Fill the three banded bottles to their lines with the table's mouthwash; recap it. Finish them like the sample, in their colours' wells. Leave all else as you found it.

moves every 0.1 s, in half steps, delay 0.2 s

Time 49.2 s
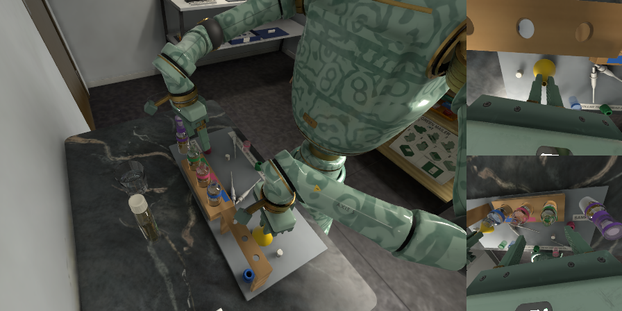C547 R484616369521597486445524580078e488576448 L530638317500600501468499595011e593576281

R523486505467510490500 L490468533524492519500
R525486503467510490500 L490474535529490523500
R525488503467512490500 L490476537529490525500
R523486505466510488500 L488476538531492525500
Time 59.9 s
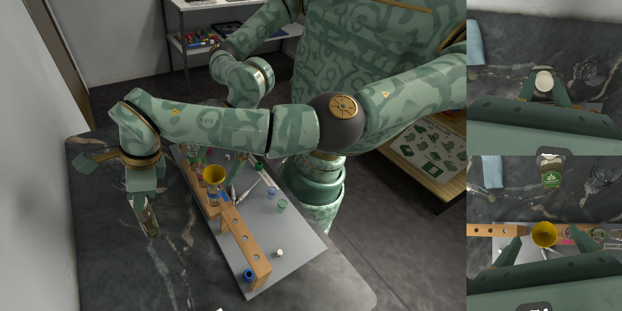C547 R496605338468589467432503573096e497580424 L457609319475597492469500595033e543554317

R534450546477474511500 L506428503497534492500
R536470554477474513500 L504430502497538492500
R541490560477474513500 L502430504497538492500
R541512560477476513500 L502432504497536492500
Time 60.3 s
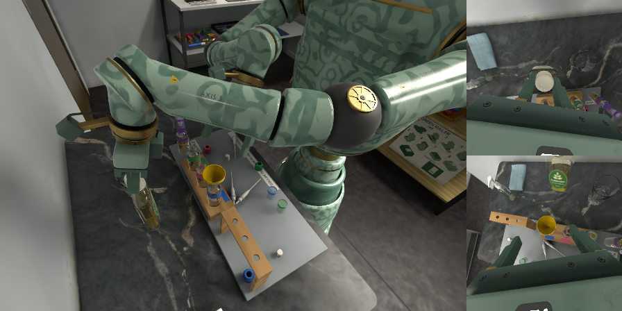C547 R502593346470579447418507557096e494583437 L458593320478598495490503599033e542546317

R536530554478476515500 L502432504497536492500
R531548541478478517500 L507432505499538494500
R524558531478480517500 L513434509499538494500
R519556522480482516500 L524442515499538494500
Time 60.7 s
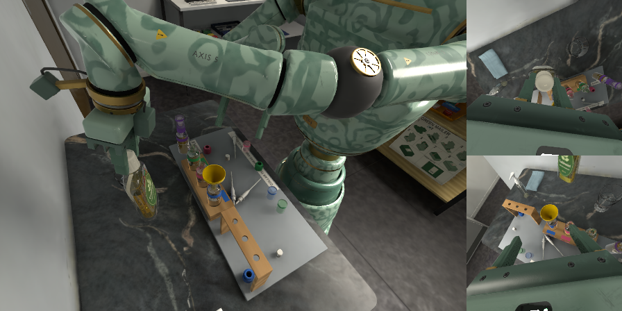C547 R510597358473566430409506540096e500593459 L459579320483599499518504598033e540536323

R514546519481484514500 L535450522499538494500
R509526509 L547466527500536496500e521512439
R504508504496496502500 L556480532502536496500
L560492535503538494500
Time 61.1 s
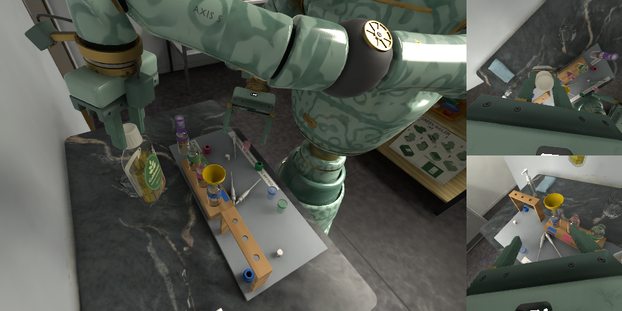C547 R514608363476553419404499528096e506595475 L464567324487599502545504589033e542534317

L561498537503538494500
R500500500 L561500539502538496500
L561500539502538496500
L561500539504538496500
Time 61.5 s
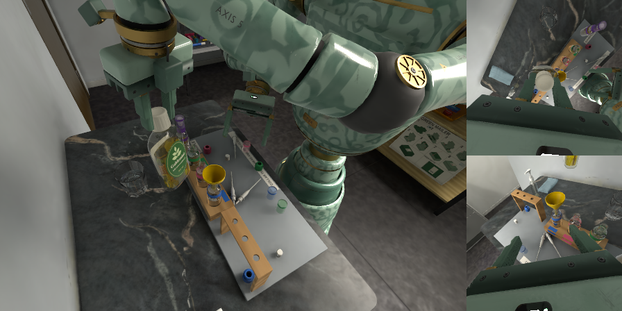C547 R514608363476552418404499527096e506595475 L477566331491599506569501573033e547538307

L561500539506538495500
L561500537506538495500
L561500537504538498500e517498476
L561502539504538498500e518498478
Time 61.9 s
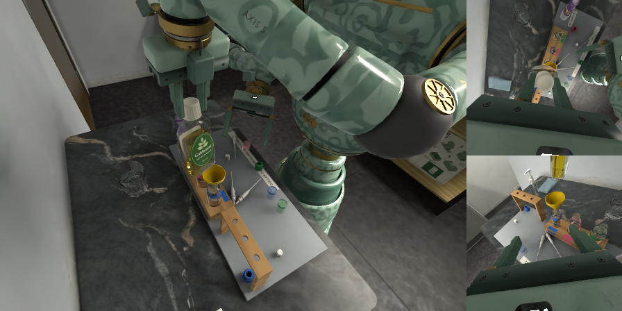C547 R514608363476552418404499527096e506595475 L490566339496599511586499550033e551539300

L561504539506538497500
L559514538506538497500
L554526534506538497500e514520484
L543540527508536497500e511532489
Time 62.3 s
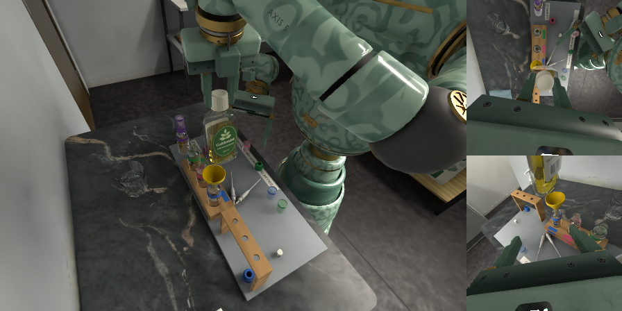C547 R514608363476552418404499528096e506595475 L502566347500599514597497523033e554541296

L533552520508536499500
L520560514508538501500
L511564507506538501500
L506566503506536501500
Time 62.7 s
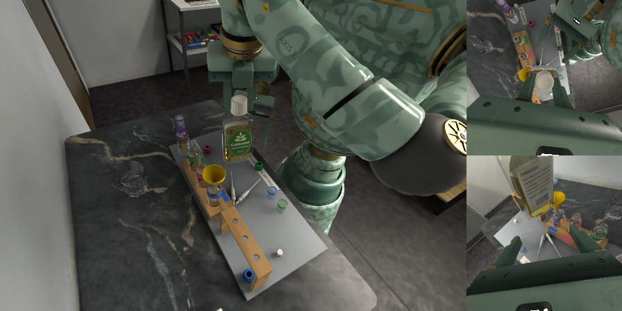C547 R514608363476552418404499528096e506595475 L510576352505598519600496495033e556551295

L504562502508536501500e511556509
L502558502508534501500e511550509
L502550502506530503500
L502530502504518502500
